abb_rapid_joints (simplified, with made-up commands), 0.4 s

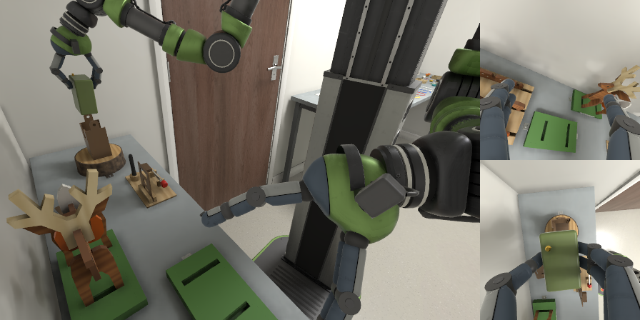R joints 49 17 99 17 -76 137, 460 -638 1105, -2 -23 -97, -99 16 -2, 40, tips 0 -28 145, 12 29 147, -12 29 147. L joints 6 -6 106 72 -66 64, 585 121 1095, 72 -31 -62, -3 -91 41, 126, tips 0 75 145, 12 -74 147, -12 -74 147. Torso joints 816. Base. Camera 715 191 1312, -66 -54 -52, -65 76 5
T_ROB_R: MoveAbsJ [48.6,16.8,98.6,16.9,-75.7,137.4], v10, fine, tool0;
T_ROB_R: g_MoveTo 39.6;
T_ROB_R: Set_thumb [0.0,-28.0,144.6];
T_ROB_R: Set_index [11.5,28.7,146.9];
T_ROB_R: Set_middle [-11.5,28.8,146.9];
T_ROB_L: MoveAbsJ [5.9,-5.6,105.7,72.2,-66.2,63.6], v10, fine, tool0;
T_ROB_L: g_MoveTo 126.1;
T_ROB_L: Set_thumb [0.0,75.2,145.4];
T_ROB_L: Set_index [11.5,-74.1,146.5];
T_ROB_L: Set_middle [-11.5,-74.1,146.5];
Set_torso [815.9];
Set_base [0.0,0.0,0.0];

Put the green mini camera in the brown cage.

T_ROB_R: MoveAbsJ [48.8,18.6,95.7,15.8,-76.4,137.5], v30, fine, tool0;
T_ROB_R: g_MoveTo 24.9;
T_ROB_R: Set_thumb [0.0,-2.2,134.9];
T_ROB_R: Set_index [11.5,5.6,139.9];
T_ROB_R: Set_middle [-11.5,5.7,140.0];
Set_base [0.1,0.0,0.0];
